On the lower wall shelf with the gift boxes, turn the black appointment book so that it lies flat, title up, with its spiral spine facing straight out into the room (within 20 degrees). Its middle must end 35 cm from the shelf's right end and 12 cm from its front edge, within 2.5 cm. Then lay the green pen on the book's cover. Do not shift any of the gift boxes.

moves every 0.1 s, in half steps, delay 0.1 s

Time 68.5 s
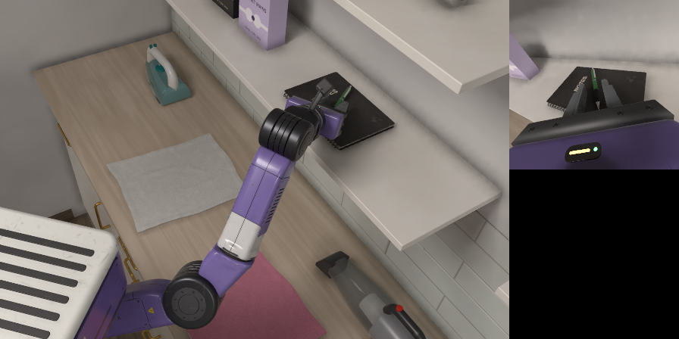C547 R553684475545539580587500451034e485722380

R428458440500500500540e495496448
R428464440500500500540
R440472451500500500531
R461480468
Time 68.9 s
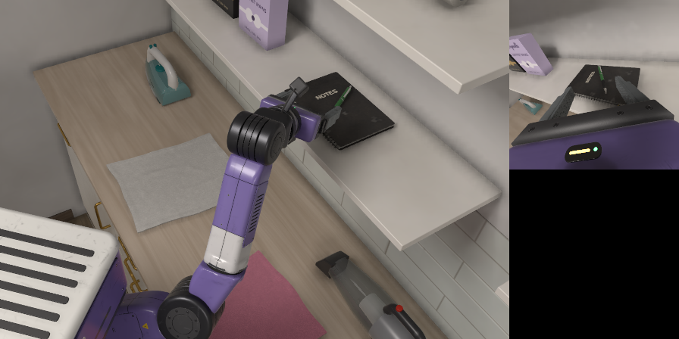C547 R540675463545539580587500451099e484720370

R480490487
hold
hold
hold
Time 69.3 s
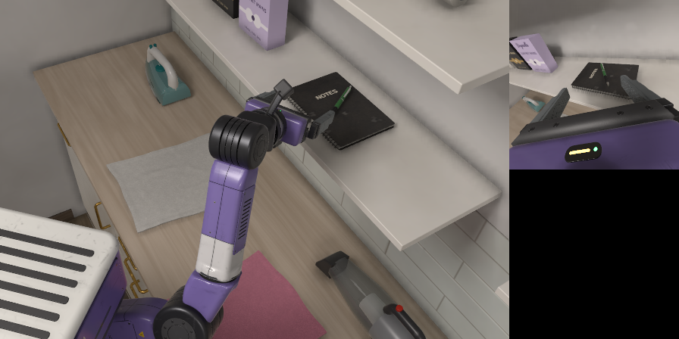C547 R535673459545539580587500451110e483720367

hold
hold
hold
hold
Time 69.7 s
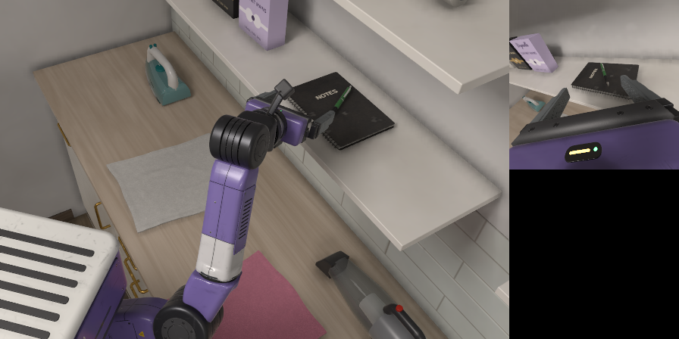C547 R535673459545539580587500451110e483720367

hold
hold
hold
hold
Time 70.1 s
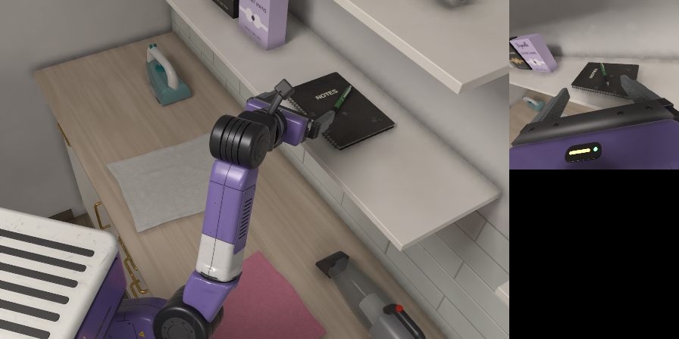C547 R535673459545539580587500451110e483720367

done
